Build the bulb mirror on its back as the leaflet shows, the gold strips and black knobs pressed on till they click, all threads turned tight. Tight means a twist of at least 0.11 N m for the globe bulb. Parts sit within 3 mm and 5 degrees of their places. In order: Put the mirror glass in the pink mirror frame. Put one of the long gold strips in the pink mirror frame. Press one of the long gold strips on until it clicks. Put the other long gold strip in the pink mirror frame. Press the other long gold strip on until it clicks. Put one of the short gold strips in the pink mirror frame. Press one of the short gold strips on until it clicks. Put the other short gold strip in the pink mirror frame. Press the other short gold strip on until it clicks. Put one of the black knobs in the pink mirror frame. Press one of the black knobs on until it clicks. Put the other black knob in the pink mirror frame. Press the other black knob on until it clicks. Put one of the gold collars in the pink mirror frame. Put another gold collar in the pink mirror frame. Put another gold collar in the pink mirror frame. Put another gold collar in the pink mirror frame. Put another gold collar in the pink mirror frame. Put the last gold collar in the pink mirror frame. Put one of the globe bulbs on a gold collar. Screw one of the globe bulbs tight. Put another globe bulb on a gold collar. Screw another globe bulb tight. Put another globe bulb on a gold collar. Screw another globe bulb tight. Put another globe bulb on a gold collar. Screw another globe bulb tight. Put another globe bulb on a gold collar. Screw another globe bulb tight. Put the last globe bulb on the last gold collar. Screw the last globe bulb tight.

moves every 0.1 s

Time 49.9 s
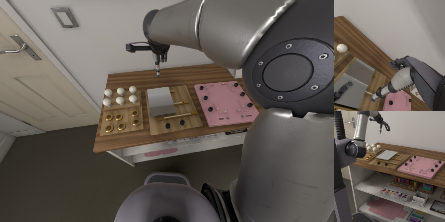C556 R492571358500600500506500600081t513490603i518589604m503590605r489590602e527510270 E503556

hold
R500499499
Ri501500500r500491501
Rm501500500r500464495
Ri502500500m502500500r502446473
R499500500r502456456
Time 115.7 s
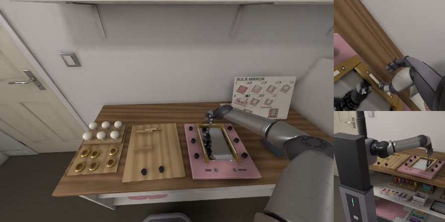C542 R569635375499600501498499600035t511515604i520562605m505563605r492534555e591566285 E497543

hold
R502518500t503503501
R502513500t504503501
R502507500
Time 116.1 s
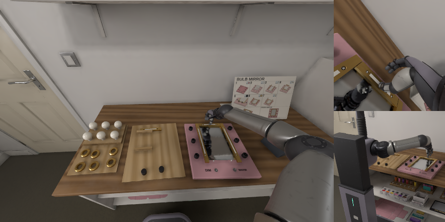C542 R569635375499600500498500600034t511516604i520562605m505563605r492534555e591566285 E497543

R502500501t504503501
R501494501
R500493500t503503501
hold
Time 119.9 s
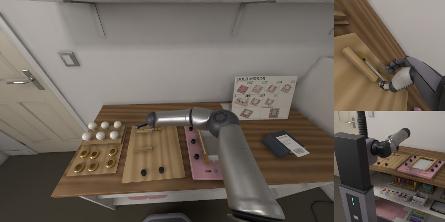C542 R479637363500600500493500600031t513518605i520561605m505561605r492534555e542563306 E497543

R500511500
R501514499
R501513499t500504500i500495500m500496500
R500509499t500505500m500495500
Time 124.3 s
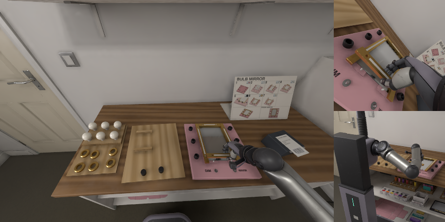C542 R573628312497600501499499600016t513525604i520553605m505553606r492537547e603596221 E497543

R516519491t500508498i500496499m500496498r500499501
R507516497m500496498
R501511500
R500507500t501509498i499495499
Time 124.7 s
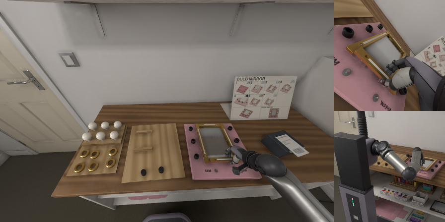C542 R576633310498600501499499600016t513525604i520553605m505553605r492536548e601598216 E497543

R499503500t501511497m499495498
Rr500501499
Rt501510498
Rt501508498m500496499
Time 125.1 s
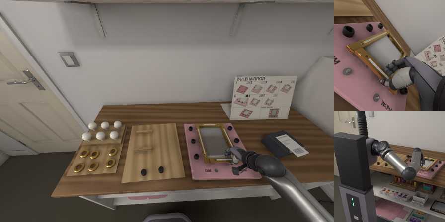C542 R576634310498600501499499600016t513525605i520553606m505553605r492537547e601598216 E497543

Ri499496499
Rt501506498i500497499m500497499r500499501
Rt500505499m500498499r500499502
Rt500504499i500498499
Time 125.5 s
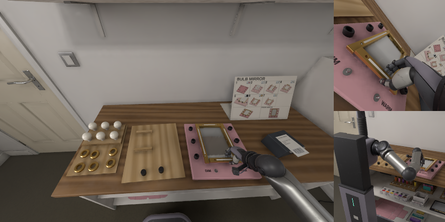C542 R576634310498600501499499600017t513524605i520553605m505553605r492536548e601598216 E497543

R499500501t500506498i499497499r500499502
Rt501510498i499496499m500496499r500500501
Rt501513496i499494498m500495498r500500499
Rt502517495i499491498m500492497
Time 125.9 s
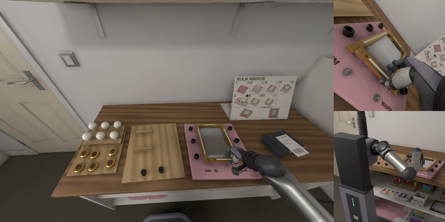C542 R576634310498600501499499600016t513525604i520553605m505553605r492535549e601598216 E497543

Rt501516495i499492498r500501498
Rt501514496
Rt501510497i499495498m500495498
R499500501500500502500t501508498i499496499m500496499
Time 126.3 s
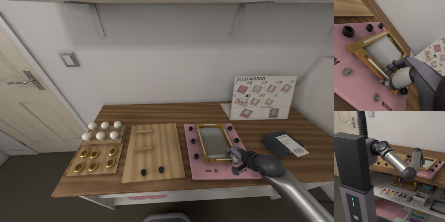C542 R576634310498600501499499600015t513525604i520553605m505553605r492536547e601598216 E497543

R499501501500499504500t500506498i500497499m500497499
R499502500r500499501
R500504500t500505499
R500505500t501507498r500499502
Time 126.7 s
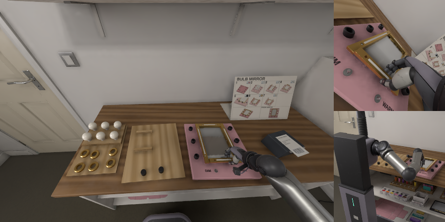C542 R576635310494600501499499600016t513524604i520553605m505553605r492535548e601598215 E497543

R499506500t501512497i499495499m499495498r500500501
Rt501514496i499494498m499494498r500501500
R499502500t501514496r500501499
Rt501512497
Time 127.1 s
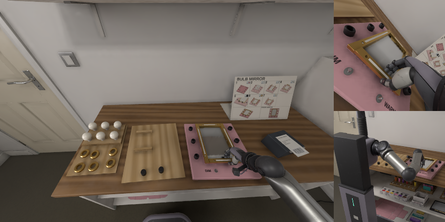C542 R576636310494600501499499600015t513525604i520553605m505553605r492536548e601598215 E497543

Rr500500499
Rt501511497m500495498
Rt501510497i499495499
R499500500t500505498i500498499m500498499
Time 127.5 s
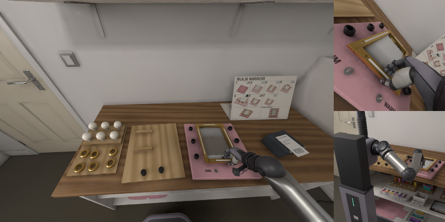C542 R576636310494600501499499600016t513525604i520553605m505553605r492536547e601598215 E497543

R499501500t500501500i500499500m499500500
R499502500t500499500i500501500m500501500
Rt500497500i500503500m500503500
R499497501t500496500i500504500m500504500
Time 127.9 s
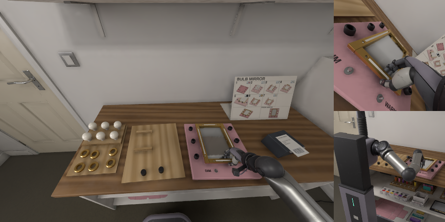C542 R576637310494600501499499600020t513522604i520555605m504555605r492536547e601598215 E497543

R499491501
R497488502500497500500t500494500i500506500m500506500r500499503
R494489503500493499500m501505500r500498505
R490493505500488498500r500498506
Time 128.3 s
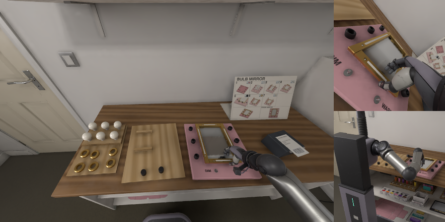C542 R575634311495600501494499600032t513517604i521561605m505562605r492534551e601598216 E497543

R487496507500484497500
R485498509500481497500i499501500r500500503
R483499510500479497500r500500502
R484500510500480497500
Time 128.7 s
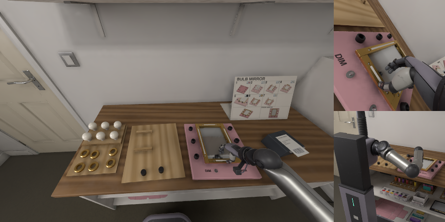C542 R570633313498600500473500596034t512516604i520562605m505562605r492534555e604594221 E497543

R486500508500482498500
R489501506501486498500
R493504504500491499500
R495507502500495499500
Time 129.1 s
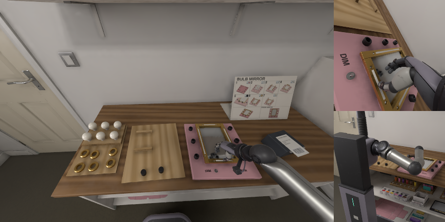C542 R567634315500600500459500591034t512516604i520562605m505562605r492534555e606591226 E497543

R497510501e500502501
R499512500
R499514500
R500517500
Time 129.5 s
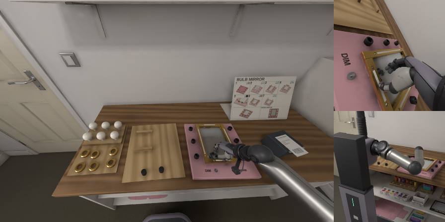C542 R567635316501600500458500591035t511515604i520562605m505562605r492534555e606591228 E497543

R501518500t501501501
R501517500t502502501
hold
hold
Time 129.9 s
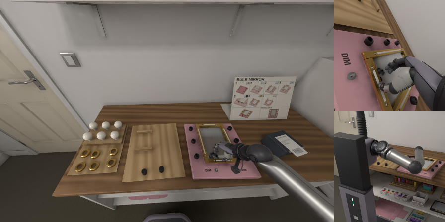C542 R567635317501600499458501591035t511515604i520562605m505562605r492534555e607591229 E497543

Rt503502502
R501514500t503503502
R501509499
R501504499
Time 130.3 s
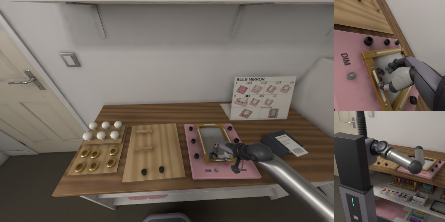C542 R567635316501600498458502591034t512516605i520562605m505562605r492534555e607590229 E497543

R501498499t503503501
R500495499t503502500
R499494500
Rt501500499
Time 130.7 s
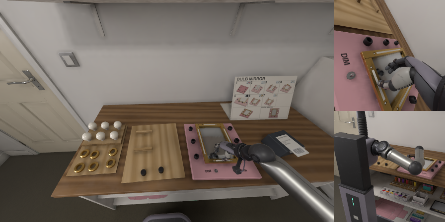C542 R567634315500600499458501591032t515518605i520562605m505562605r492534555e606591226 E497543

Rt499499499
R499499500t498498499
hold
R498499500500499500500t499496500i500503500m500503500
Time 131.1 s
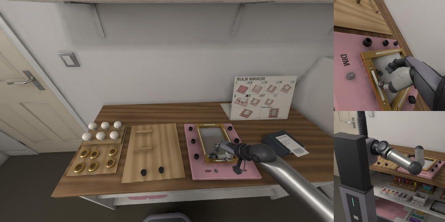C542 R567633315500600500458500591034t513516604i520563605m505562605r492534555e606591226 E497543

R490492499500495500500
R479485498500488500500
R461486496500478500500t500499500
R444493494500468500500
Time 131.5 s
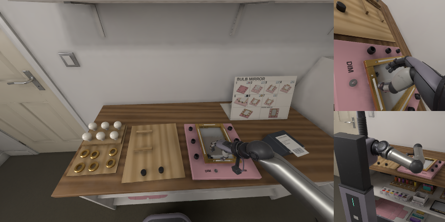C542 R559630315500600500444500583039t513513604i520565605m505565605r492534555e606590229 E497543

R433499492500461500500
R428502491500459500500
R426503489500458500500
R426504487500458501500
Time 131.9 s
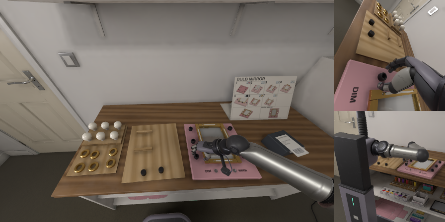C542 R536630312501600500413501550039t513514604i520565605m505565605r492534555e608576246 E497543

R426504486500458501500
R427504485500459501500
R426504483500459500500e455470576
R427504482500460500500
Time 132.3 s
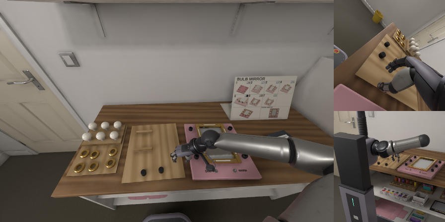C542 R513631307501600500400501506039t513514604i520565605m505565605r492534555e598560271 E497543

R431504482500463501500
R440504483499468501500
R455506487499476501500
R470508491500484501500
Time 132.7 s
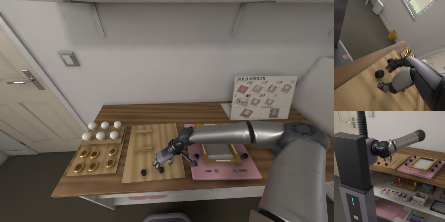C542 R496633302501600500404501471039t513514604i520565605m505565605r492534555e582559290 E497543

R483508495
R492507497500496501500
hold
hold
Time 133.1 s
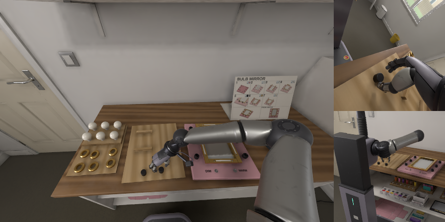C542 R493635301500600500406500466039t513514604i520565605m505565605r492534555e578560293 E497543

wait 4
R500500499
hold
hold
R500507499
R500513499
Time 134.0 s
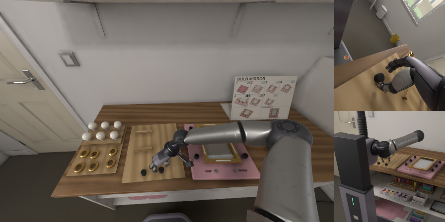C542 R493636301500600500406500466039t513514604i520565605m505565605r492534555e578561293 E497543

R500517499
R500516499t500504500i500496500m500495500
R499512499t500505500i500495500
R499507499501501500500t500505500i500495500m500495500
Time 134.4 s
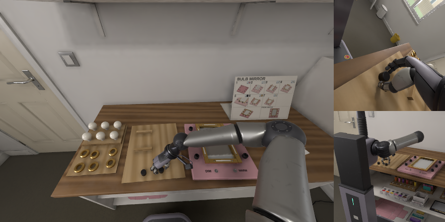C542 R493641301500600499406500466032t513517604i520562605m505561605r492534555e577563294 E497543

Rt500504500i500495500m500494500
Rt500504500i500495500
R499500500500500500500t500504500
Rt500504499m500497499
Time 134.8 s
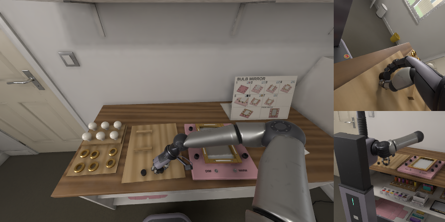C542 R493642301500600500406500467023t513521605i520556605m505556606r492534555e577563295 E497543

R499496500t501519494i499491497m500490496r500500499
R499492499t503530488i498485495m499484493r500500497
R499486499t503530487i498484494m499484493
R500483499t502527489i498486495
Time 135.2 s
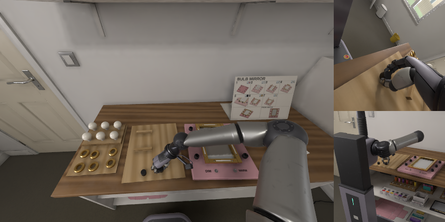C542 R493639301500600500406500467017t513525604i519555605m505555605r492534552e577562294 E497543

R500484499t502523491i499488496m500487495r500500498
R499488499t501518494i499491497m500490496r500500498e504498497
R499493499t500513496i499493498m500492497r500500498
Rt500508498i499495499m500494498r500500498
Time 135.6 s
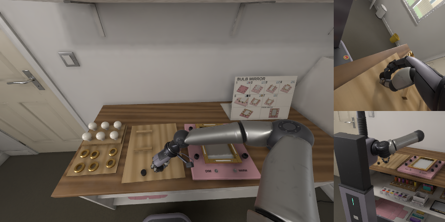C542 R493636301500600500406500467018t513524604i520555605m505555605r492534550e578561293 E497543

Rt500506499i500497500m500496499r500500498
R499499500t499504499i500498500m501497499r500501498
Rt499503499m501498499
Rt499502499i500499499r500501500
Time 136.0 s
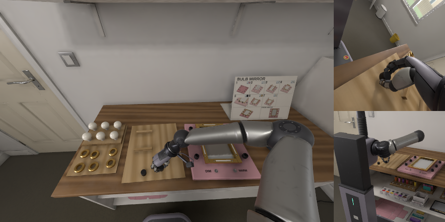C542 R493635301500600500406500467020t512522604i520555605m506555605r492535548e579561293 E497543

R502494500t500501500m500498500r500500502
R508483499t501504500r500500503
R521477499t501509498i499497499m500496498r500500502
R540479499500501500500t502516496i499494499m499493497r500501500
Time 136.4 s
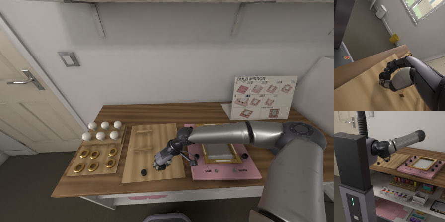C542 R497631301500600500406500467020t513522604i520555605m506555605r492535551e582560290 E497543

R555485498t501514496r500501498
R565490498
R568492498500501499500t501510497i499495499m500494498r500500498
R568493497499502499500t500507498i499496499m501495499r500500498
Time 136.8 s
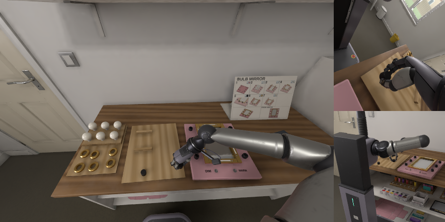C542 R518627301500600500405500468019t513523604i520555605m505555605r492536548e597562274 E497543

R568494497t500505499i499497499m501496499
R569495498t500504499
R570496498499501499500i500498500m500497499r500500501
R570497498t500503499i500499500r500499502
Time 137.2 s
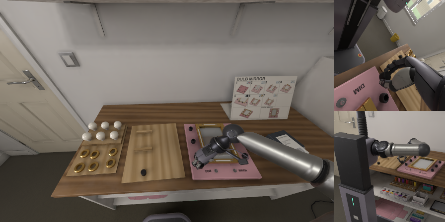C542 R540626300500600500405499470020t513522604i520555605m506555605r492536548e606570255 E497543

R570498498500502499500t500504499
R571499498m500498499r500499502
R571499499500502499500t500505499m500497499
R570500499t500507499i499497499
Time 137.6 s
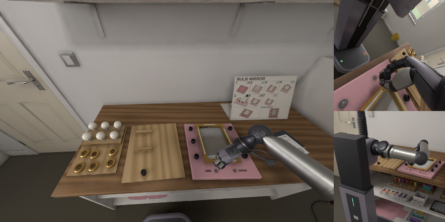C542 R563625300499600500404499472020t513522604i520555605m506555605r492535550e608579241 E497543

R563504499499501499500t501508499m500496499r500501499
R553510499499501499500t501508498r500501498
R537515499
R521517500t500505499i500498500m500497499
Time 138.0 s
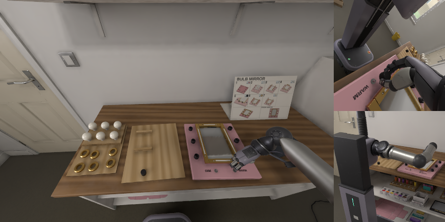C542 R579629299499600499404499473020t513523604i520555605m506555606r492535548e608583236 E497543

R509515500t500503500
R502511500r500500501
R500507500i499499499r500499502
Rt500503499m500498499
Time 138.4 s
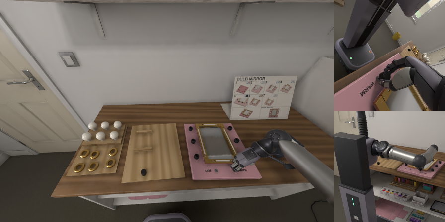C542 R581632299500600499404500473021t513521605i520555605m506555605r492535549e608583236 E497543

Rt500502499r500499502
Rm500499499r500500502
Rt500504499i500499500m500498499r500500502
Rt500510498i500497500m500496499
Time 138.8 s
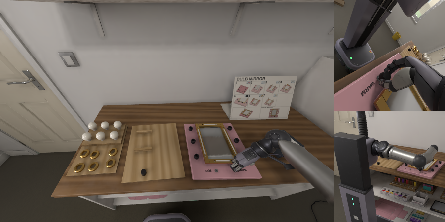C542 R581633299500600499404500473021t513521604i519555605m506555605r492534552e608583236 E497543

Rt501516496i500493499m499493498r500500499
Rt502522493i499490497m499489496r500500498
R499500500t501516495i499492497m500491496
R498501500499501500500t500511497i499494498m500494497r500500498
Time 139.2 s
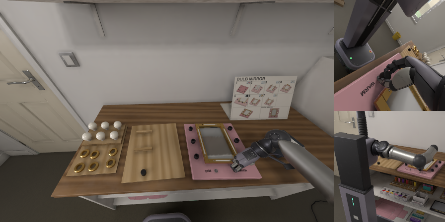C542 R581633299500600499404500473018t513523604i520554605m505554605r492534550e608583236 E497543

R498503501498501501500t500507498i499496499m500495498r500500498
R498504501t500505499i499498500m500497499
R499505500t500504499r500501499
R499506500500500500500t500503500i500499500m500498500r500501500
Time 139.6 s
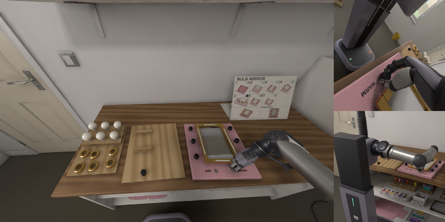C542 R581634299499600497404499474020t513522604i520555605m505554605r492535548e608582237 E497543

R499505500t500502500r500500502
R499503500m500499500
Rt500502499i500500499r500499503
hold
